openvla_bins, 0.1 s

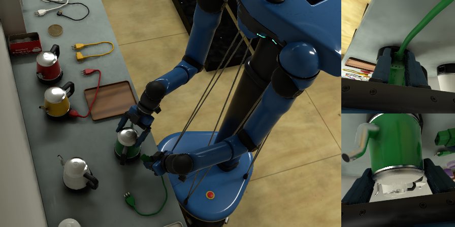R -165 91 1820, -49 80 35, 77 58 -25, 89. L -81 194 1830, -55 5 83, -66 59 -47, 28. Base. Camera 1708, 12 -54 -84

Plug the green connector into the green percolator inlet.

128 128 128 128 128 128 212 126 131 135 128 128 128 49 128 128 128
